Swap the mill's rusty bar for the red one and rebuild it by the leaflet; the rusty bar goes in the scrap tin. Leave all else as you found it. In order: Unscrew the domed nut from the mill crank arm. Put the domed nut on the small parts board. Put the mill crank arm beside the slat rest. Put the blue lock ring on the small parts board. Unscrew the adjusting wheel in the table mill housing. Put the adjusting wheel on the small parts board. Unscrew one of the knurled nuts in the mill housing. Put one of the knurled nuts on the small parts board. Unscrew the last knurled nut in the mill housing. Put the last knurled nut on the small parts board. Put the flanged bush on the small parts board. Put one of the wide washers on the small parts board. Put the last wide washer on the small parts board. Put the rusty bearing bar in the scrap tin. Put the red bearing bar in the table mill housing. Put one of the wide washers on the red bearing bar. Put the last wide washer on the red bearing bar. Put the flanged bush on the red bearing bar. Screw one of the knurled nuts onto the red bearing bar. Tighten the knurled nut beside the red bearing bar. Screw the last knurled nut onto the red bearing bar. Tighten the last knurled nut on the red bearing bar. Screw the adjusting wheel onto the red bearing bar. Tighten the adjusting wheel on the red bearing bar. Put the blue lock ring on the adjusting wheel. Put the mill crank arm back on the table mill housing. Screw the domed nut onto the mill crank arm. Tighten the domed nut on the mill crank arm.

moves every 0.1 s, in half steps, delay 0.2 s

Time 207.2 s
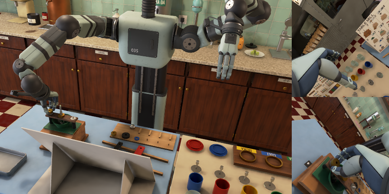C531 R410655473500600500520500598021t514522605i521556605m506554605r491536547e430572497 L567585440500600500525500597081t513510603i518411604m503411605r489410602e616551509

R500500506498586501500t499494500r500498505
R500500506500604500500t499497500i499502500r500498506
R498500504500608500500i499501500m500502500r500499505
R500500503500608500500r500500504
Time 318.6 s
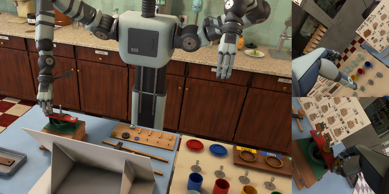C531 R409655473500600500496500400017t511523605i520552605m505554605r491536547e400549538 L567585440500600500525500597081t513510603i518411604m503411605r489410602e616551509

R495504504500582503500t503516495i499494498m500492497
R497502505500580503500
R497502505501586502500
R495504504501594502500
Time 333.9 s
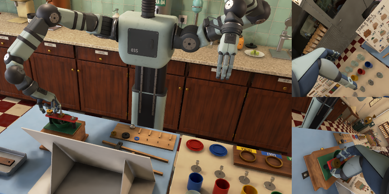C531 R409656473500600500596500528033t512517604i520562605m505562605r492534555e409566512 L567585440500600500525500597081t513510603i518411604m503411605r489410602e616551509

R501498504500392500500
R501498504500392500500e586508449
R501498504500416500500
R501496504500460500500
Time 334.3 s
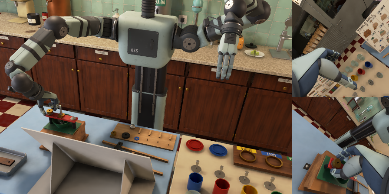C531 R409656473500600500544500590033t512517604i520562605m505562605r492534555e418575502 L567585440500600500525500597081t513510603i518411604m503411605r489410602e616551509

R500498506
hold
hold
hold
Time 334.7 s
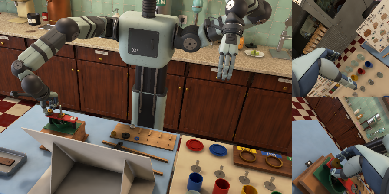C531 R409655473500600500517500599033t512517604i520562605m505562605r492534555e429575497 L568585440500600500525500597081t513510603i518411604m503411605r489410602e616551509

hold
R502500506
hold
hold
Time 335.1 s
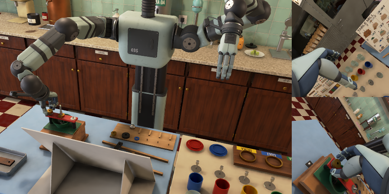C531 R409656473500600500518500598033t512517604i520562605m505562605r492534555e429575497 L567585440500600500525500597081t513510603i518411604m503411605r489410602e616551509

hold
Rt500503500i500496500m500497500
Rt500504500i500495500m500496500
Ri500495500
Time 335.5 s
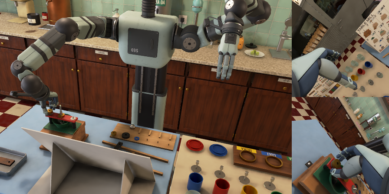C531 R409656473500600500518500598033t512517604i520562605m505562605r492534555e429575497 L567585440500600500525500597081t513510603i518411604m503411605r489410602e616551509

Rt500503501i500495500m500496501
Rt500503501i500495500m500496501
Rt500504500i500494500m500495500
Rt500506500i500499500m500494500
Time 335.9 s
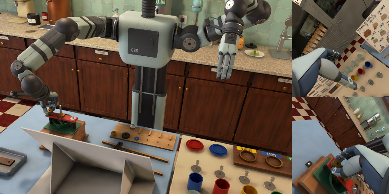C531 R409656473500600500518500598023t513521605i520556606m505556606r492534555e429575497 L567585440500600500525500597081t513510603i518411604m503411605r489410602e616551509

Rt500504499i500497499m500497499
Rt501512497i499494498m500495498r500500499
R500500503t502518494i499490497m499492496r500500497
R500500503500524500500t501515496i499492498m499493497
R501502504500568503500t501514496
R501502504498600501500r500500498
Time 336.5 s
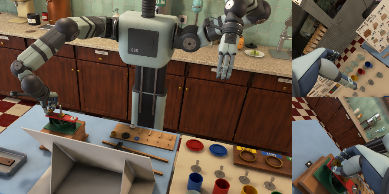C531 R409656473500600500518500598018t513523605i520554606m506555606r492534554e429575497 L567585440500600500525500597081t513510603i518411604m503411605r489410602e616551509

R501500504500610500500t501515496m500492497r500500498
R501500504500610500500t501517494i498491497r500500498
R503500503500610500500t502519494i498491497m500491496r500500498
R504500502500610500500t503520493i498490497m500490496r500500498
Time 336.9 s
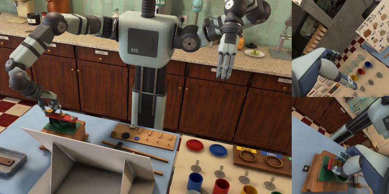C531 R409656474500600500574500567018t512523605i520553606m505554605r492534551e414572506 L567585440500600500525500597081t513510603i518411604m503411605r489410602e616551509

R504500502498610501500i499491497r500500498e472446553
R501500502498610501500t503518494i499492497m500492497r500501498
R501500502500608500500t503520493i499491497m499492497
R503500503500608500500t503521493
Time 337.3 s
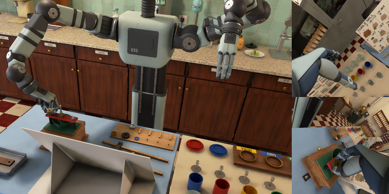C531 R409656474500600500600500490018t512523605i520552605m505553605r492534549e407561517 L567585440500600500525500597081t513510603i518411604m503411605r489410602e616551509

R503500503501610502500i498492497r500501499
R503500503501610502500m500491496
R503500503501610502500
R503498503501604502500
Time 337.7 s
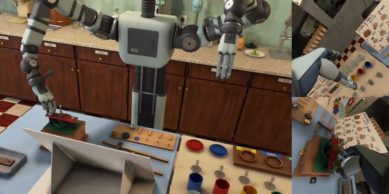C531 R409656474500600500551500414017t512523604i520552605m505554605r492536547e406549529 L567585440500600500525500597081t513510603i518411604m503411605r489410602e616551509

R501500504501594502500e541476477
R501500504500588503500
R501498504500584503500e573486444
R501498504501582502500t504518494i499490497m500489496
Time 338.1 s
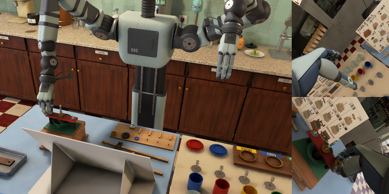C531 R409656473501600500486500401017t511524604i520553605m505555605r492536547e411544527 L567585439500600500525500597081t513510603i518411604m503411605r489410602e616551509

R501500504501584502500
R501500504501590502500
R500498503501596502500
R500498503501602502500
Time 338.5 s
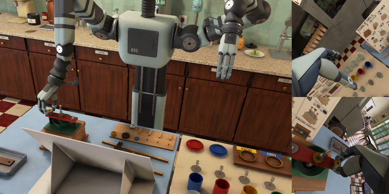C531 R409656473500600500430500429017t513525604i520554605m506555605r492536547e428542515 L567585439500600500525500597081t513510603i518411604m503411605r489410602e616551509

R500498503501608502500
R498498501501610502500
R498498501501610502500t500518494i498489497
R498498501501610502500
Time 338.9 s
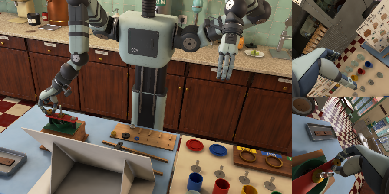C531 R410656474500600500400500497017t514524604i521554605m506555605r492536547e441548505 L568585439500600500525500597081t513510603i518411604m503411605r489410602e616551509

R500498503498610501500
R500498503498610501500
R498498504500608500500
R500498503500608500500t502517495i498491497m499490496
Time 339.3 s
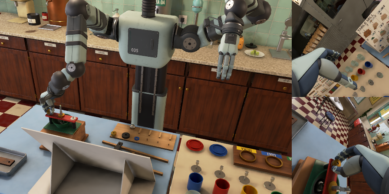C531 R410656473500600500431500572017t513524604i521553605m506555606r492536547e440559499 L567585439500600500525500597081t513510603i518411604m503411605r489410602e616551509

R501498504500610500500t503519493i498490496
R501498504498608501500t503517495i498491497
R501500504498600501500t502515495i498492497m500491496e445530513
R501498504500562500500
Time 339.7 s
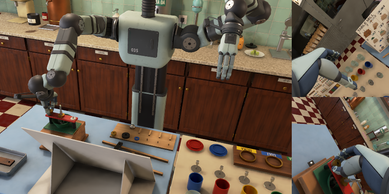C531 R410656474500600500508500600017t512524604i521553605m505555606r492536547e434572496 L567585439500600500525500597081t513510603i518411604m503411605r489410602e616551509

R500498503499522498500t502516495i498491497
R501498502t502513496i498493498m499493497
Rt502514496m499492497
Rt502512497i499494498m499494498
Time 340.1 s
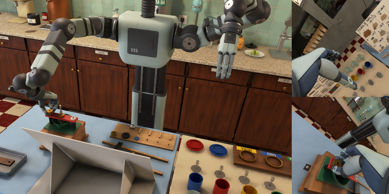C531 R410656474500600500554500584017t513524604i520553605m506555605r492536547e425576498 L567585440500600500525500597081t513510603i518411604m503411605r489410602e616551509

R501498502500496500500t500504499i500497499m500498499
R501498502500494500500t499500500i501500500m501500500
R501498504500494500500t499499500m501501500
Rt499499500i499500500
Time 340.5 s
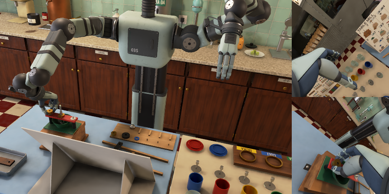C531 R410656473500600500553500585019t513523604i521554606m505555606r492536547e426576498 L567585440500600500525500597081t513510603i518411604m503411605r489410602e616551509

R500500503500496500500t499499500i499501500m500501500
R500500503500488500500t499497500i499503500m500503500
R500498503499450498500t500494499i500507499m500507499r500499502
R500498503499412498500t500495500i500507499m500505499r500498505
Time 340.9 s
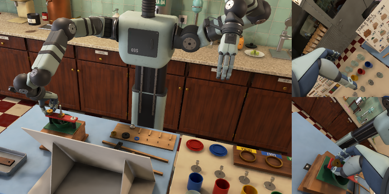C531 R410656473500600500550500587022t513522605i520555606m506557606r492536547e426576498 L567585440500600500525500597081t513510603i518411604m503411605r489410602e616551509

R501498504500396500500t500497500i500504500r500498506
R501498504502392499500m499500500r500499505
R500498503502392499500r500500504
R498498504500392500500t500501500e542442514
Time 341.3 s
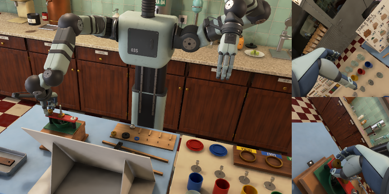C531 R410656473500600500497500600033t512517604i520562605m506562605r492534551e435569496 L567585439500600500525500597081t513510603i518411604m503411605r489410602e616551509

R498498504499392498500r500500502
R498500504499392498500
R500500503499392498500
R500500503499392498500
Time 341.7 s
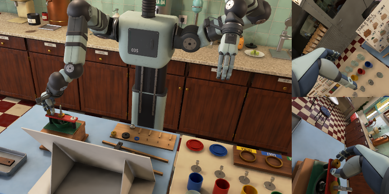C531 R410656474500600500418500557032t512517604i520562606m505562605r492534555e445553501 L567585440500600500525500597081t513510603i518411604m503411605r489410602e616551509

R500500503499392498500
R498498501499394498500
R498498501499400498500
R497500503499406498500e445480532
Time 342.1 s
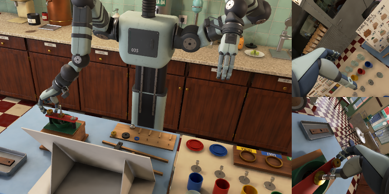C531 R410656474500600501401500488032t512517604i520562606m505562605r492534555e445547505 L568585440500600500525500597081t513510603i518411604m503411605r489410602e616551509

R497500503499412498500
R498498501497416500500
R498498501497418500500
R498500501499416498500
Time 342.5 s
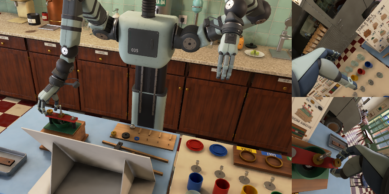C531 R410656474500600501433501425032t512517604i520562606m505562605r492534555e434542513 L567585440500600500525500597081t513510603i518411604m503411605r489410602e616551509

R497500500500410497500
R497500500500404497500
R498500501499396498500
R498500501499390498500
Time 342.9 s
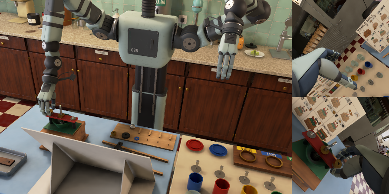C531 R410656474500600500491500400032t512517604i520562606m505562605r492534555e415543524 L567585440500600500525500597081t513510603i518411604m503411605r489410602e616551509

R498500501499390498500
R500500503500390500500
R500500503500390500500
R500500503499392498500
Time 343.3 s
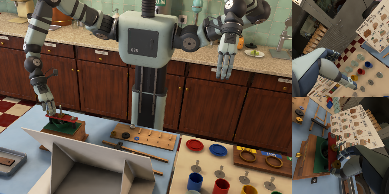C531 R409656473500600500566500425032t512517604i520562606m505562605r492534555e407551524 L567585440500600500525500597081t513510603i518411604m503411605r489410602e616551509

R500500503499392498500
R501498504500390500500
R501498504500390500500
R500500503502392499500
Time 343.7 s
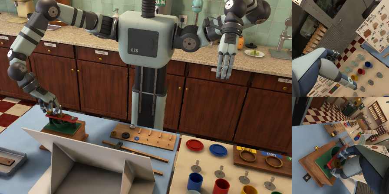C531 R409656473500600499600500508032t512517604i520562606m505561605r492534555e409566512 L567585440500600500525500597081t513510603i518411604m503411605r489410602e616551509

R500500503501394502500
R501500504500392500500
R501498504500392500500e586512449
R501498504500418500500e586498459
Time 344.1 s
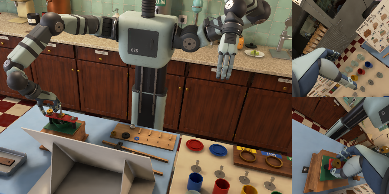C531 R409656473500600499569500572032t512517604i520562606m505561605r492534555e415574505 L567585440500600500525500597081t513510603i518411604m503411605r489410602e616551509

R503496503500462500500
hold
R495500504500500500500
hold
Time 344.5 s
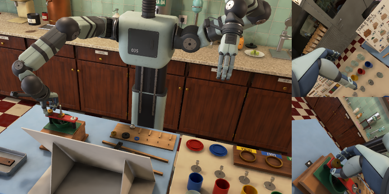C531 R410656473500600500518500598032t512517604i520562606m505561605r492534555e430575496 L568586439500600500525500597081t513510603i518411604m503411605r489410602e616551509

R498500504
hold
hold
R501496504
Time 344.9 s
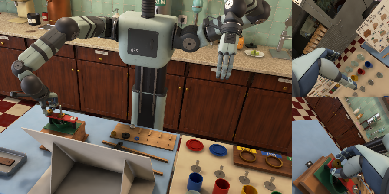C531 R409656473500600500518500598032t512517604i520562606m505561605r492534555e430575497 L567585440500600500525500597081t513510603i518411604m503411605r489410602e616551509

R501498504
hold
hold
hold
